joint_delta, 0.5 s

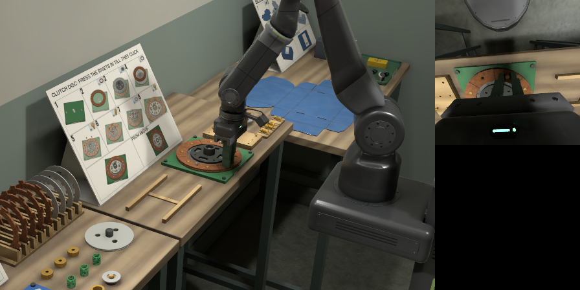R joints -16 37 112 0 30 16, 427 37 33, 0 0 -100, 1 100 0, 15. Torso joints 490. Base. Camera -200 1625 939, 34 -82 -45, -91 -42 7

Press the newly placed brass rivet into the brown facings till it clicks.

R500489498500513500485 B500500500
